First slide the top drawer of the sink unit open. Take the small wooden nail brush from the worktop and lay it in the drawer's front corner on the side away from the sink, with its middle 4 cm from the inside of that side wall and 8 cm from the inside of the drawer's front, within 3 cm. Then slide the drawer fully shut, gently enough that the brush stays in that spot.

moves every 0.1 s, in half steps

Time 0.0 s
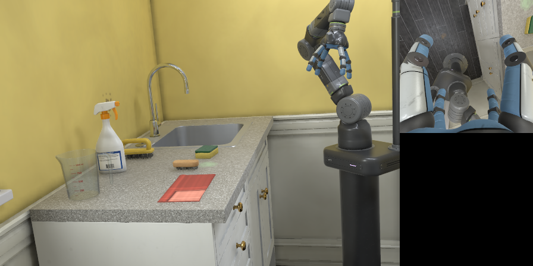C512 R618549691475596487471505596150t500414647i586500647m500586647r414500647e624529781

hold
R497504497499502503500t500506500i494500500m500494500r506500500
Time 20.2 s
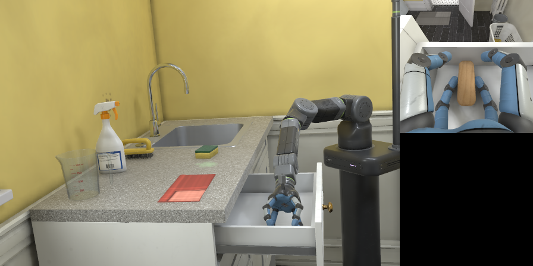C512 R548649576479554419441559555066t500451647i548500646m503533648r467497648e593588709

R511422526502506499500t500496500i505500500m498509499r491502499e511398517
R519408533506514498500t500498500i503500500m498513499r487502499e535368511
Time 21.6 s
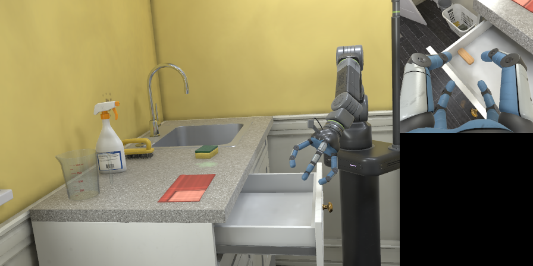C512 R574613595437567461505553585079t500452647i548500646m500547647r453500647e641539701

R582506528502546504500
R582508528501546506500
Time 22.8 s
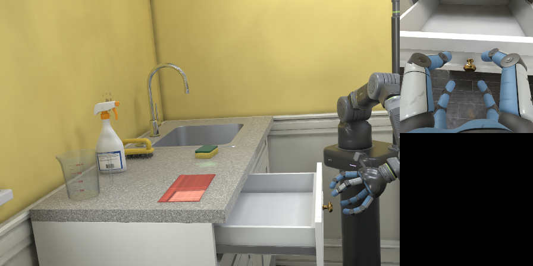C512 R601646613413546518546562563079t500452647i548500646m500547647r453500647e664568679

R489568509501510508500
R492546506502506506500
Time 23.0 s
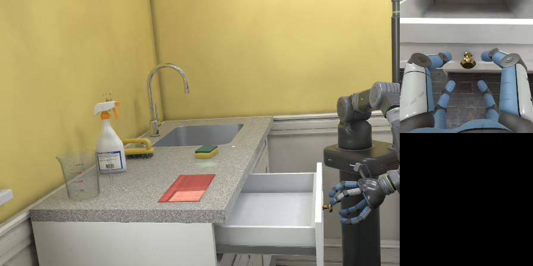C512 R600653614413543521547564561079t500452647i548500646m500547647r453500647e665576677

R494522502
hold
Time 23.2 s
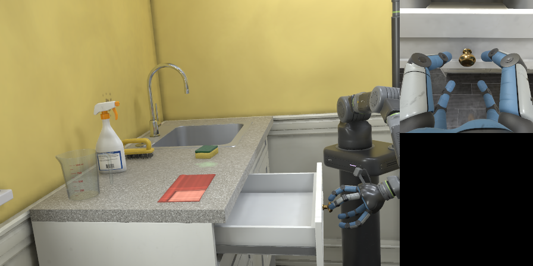C512 R599656615412542523547564561079t500452647i548500646m500547647r453500647e664579676

hold
R490500502
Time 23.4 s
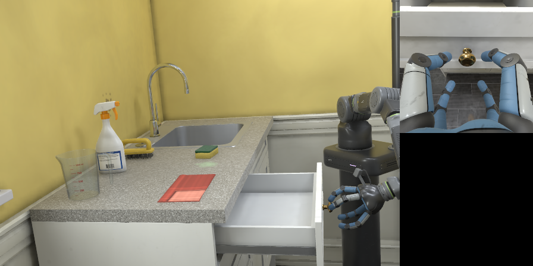C512 R599656615412542523547564561079t500452647i548500646m500547647r453500647e664579676

R478500505
R466500508
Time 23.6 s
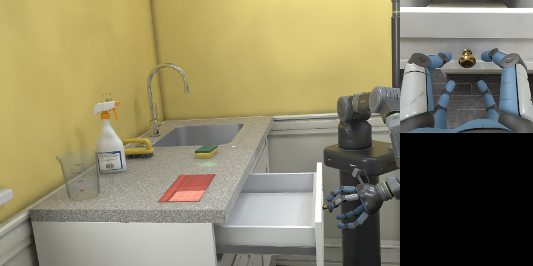C512 R597656615412542523547564561079t500452647i548500646m500547647r453500647e664578676

R460500508
R451500512
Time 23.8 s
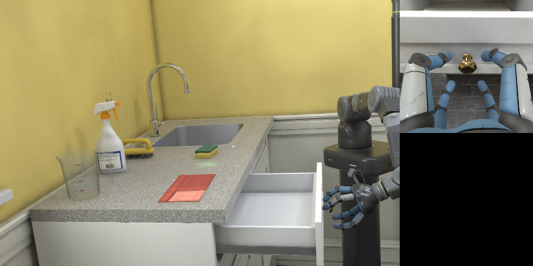C512 R594656615412542522546564561078t500453647i548500646m500547647r453500647e662578676

R437500516
R420502521t500499500
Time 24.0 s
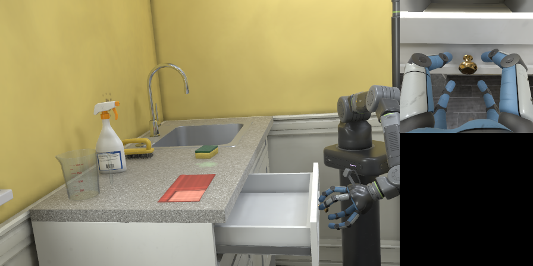C512 R590656617412542522546564562078t500454647i548501646m500547647r453500647e660577676

R410502523i500499501
R402502526t500498500
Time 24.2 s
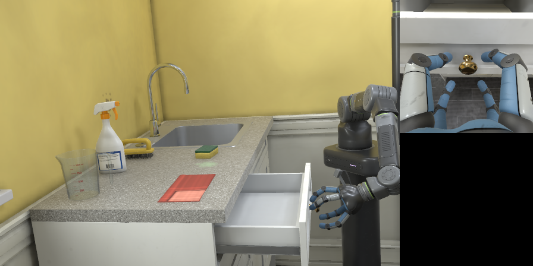C512 R582656619412542522546564562078t500453646i548501646m500547647r453500647e657576676

R396500527
R394500527i500499501
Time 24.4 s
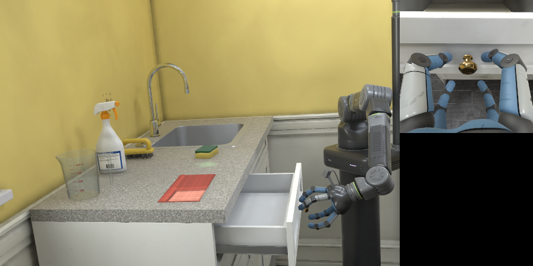C512 R576656620412542523546564561078t500453646i547501646m500547647r453500647e653576677

R392500528i500498501
R394502527e456506504
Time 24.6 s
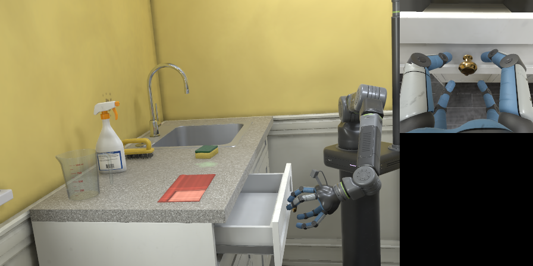C512 R564656623412542523546564561078t500453646i547501647m500547647r453500647e649576677

R394502527
R396502527t500498500
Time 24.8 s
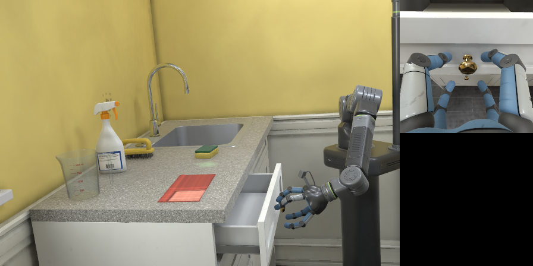C512 R555656626412542523547564561079t500453646i547500647m500547647r453500647e645577678

R396500527
R400500525t500498501
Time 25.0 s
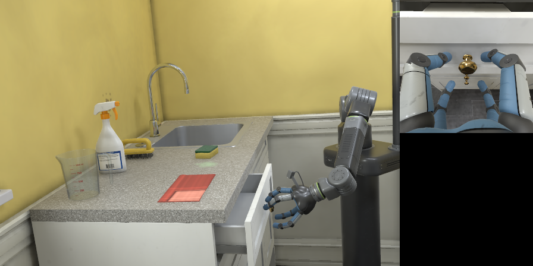C512 R546656628412542523547564561079t500452646i547500647m500547647r453500647e640578678

R405500523i501498500
R417500520
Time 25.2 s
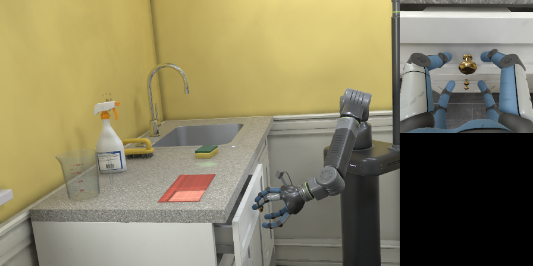C512 R537656630412542523547564561079t500453647i547500647m500547647r453500647e635580679

R427500518
R439502515
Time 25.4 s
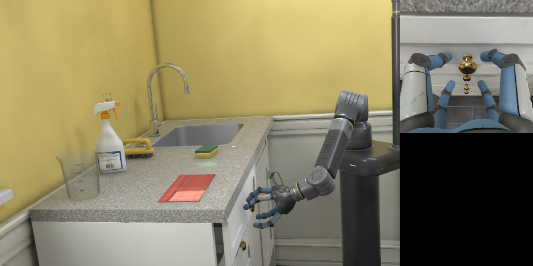C512 R531656632412542523546564561079t500453647i547499647m500547647r453500647e632581680

R449500513i502499500
R461500510
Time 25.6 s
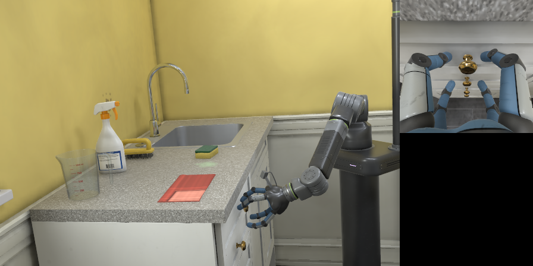C512 R526656633412542523546564561079t500453647i547499647m500547647r453500647e629582681

R471500508t500498500
R478502505t500500499i500501500
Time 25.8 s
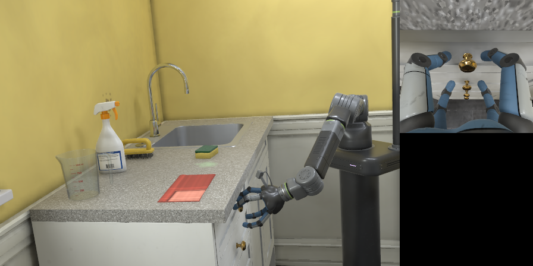C512 R523656634412542523547564561080t500451647i548499647m500547647r453500647e627583682

R484500503
Rt500501500
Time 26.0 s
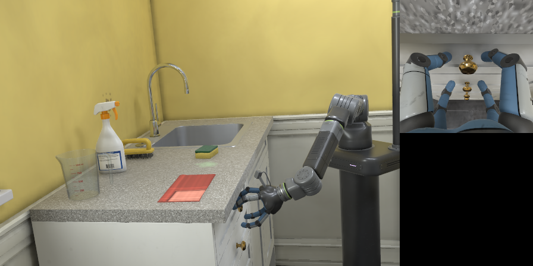C512 R522656634412542523546564561078t500453646i548501646m500547647r453500647e626584682

hold
Rt500499501
hold
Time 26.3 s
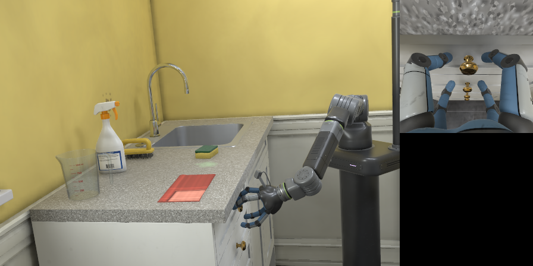C512 R522655634412542522546564561077t500454646i547502646m500547647r453500647e626584682

Rt500498501
R493502505499502498500t500495501i502497501m500503500r498500500
R505502502t500488501i509497501m500508500r492500500
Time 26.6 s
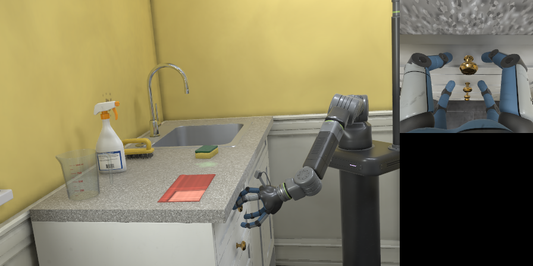C512 R522655634412542522546564561078t500454646i547501646m500548647r452500647e627584682

R521498498t500480500i517497500m500513499r487500499
R545492489t500473498i525498499m500517499r483500499
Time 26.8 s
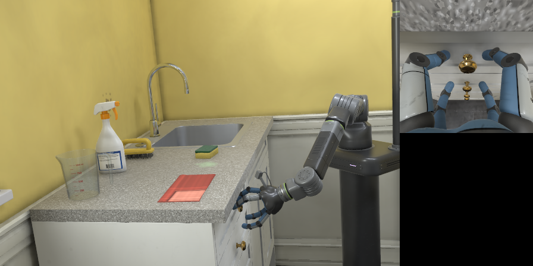C512 R523656634412542523546564561094t500444647i554499647m500554647r446500647e627583682

R568484482t500478498i521500499m500518500r482500500e545468489
R588476478t500485500i517501500m500519500r481500500
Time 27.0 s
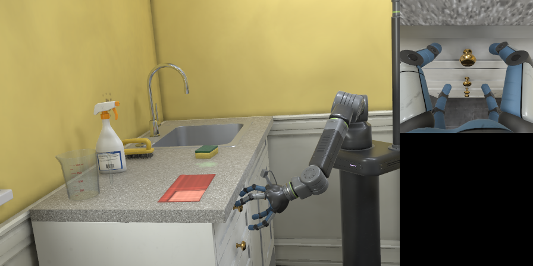C512 R529654632412542523547564561121t500428646i570498647m500565647r435500647e631580681

R596466476t500488501i514501500m500519500r481500500
R597460478t500493502i512501500m500516500r484500500
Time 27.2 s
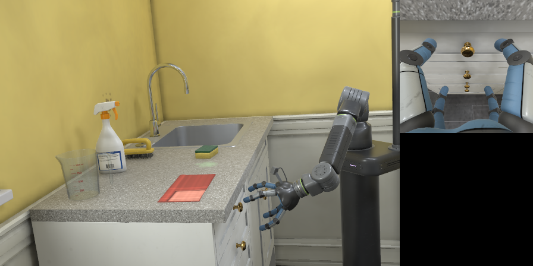C512 R538651630412542523547564561141t500419646i579499647m500577647r423500647e637576680

R591456479t500495501
R579460482t500497500
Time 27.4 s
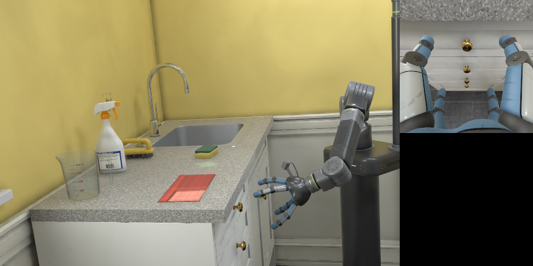C512 R547647628412542523547564561150t500415647i586500646m500586647r414500647e641572680

R565468483t500499499
R545478489r501500500
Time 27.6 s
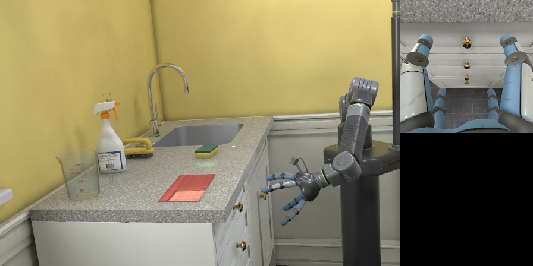C512 R553644626412542523547564561150t500414647i586500646m500587647r413500647e645569680

R529486492
R514492496
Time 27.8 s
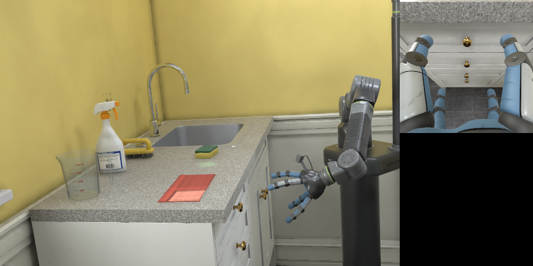C512 R556642625412542523547564561150t500415646i586500646m500587647r414500647e646567681

hold
R502500499
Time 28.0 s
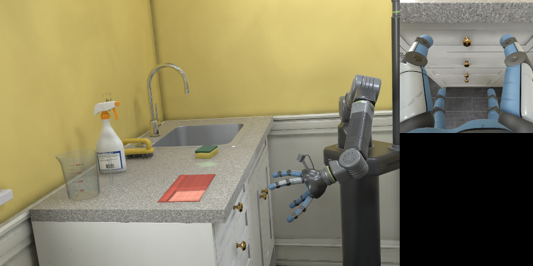C512 R557642625412542523547564561150t500415646i586500646m500587647r414500647e646567681

hold
hold
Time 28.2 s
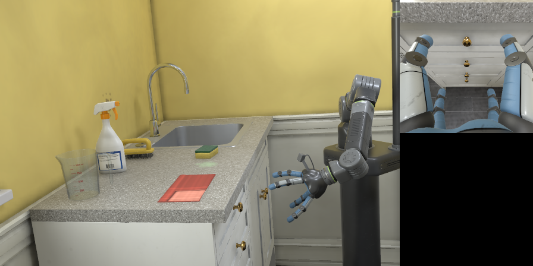C512 R557642625412542523547564561150t500415646i586500646m500587647r414500647e646567681

hold
hold
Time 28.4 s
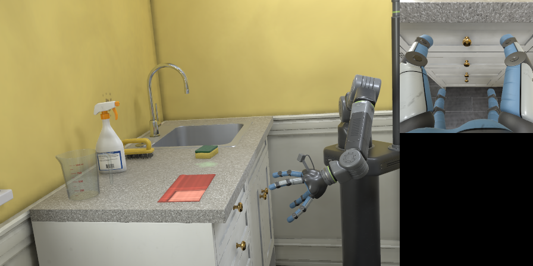C512 R557642625412542523547564561150t500415646i586500646m500587647r414500647e646567681

hold
hold
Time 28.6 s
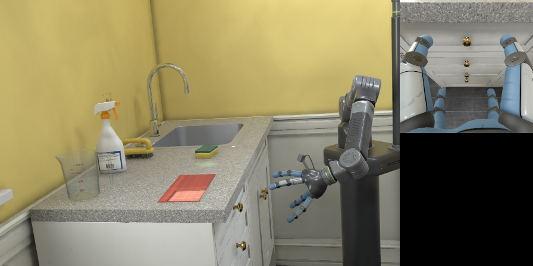C512 R557642625412542523547564561150t500415646i586500646m500587647r414500647e646567681

done
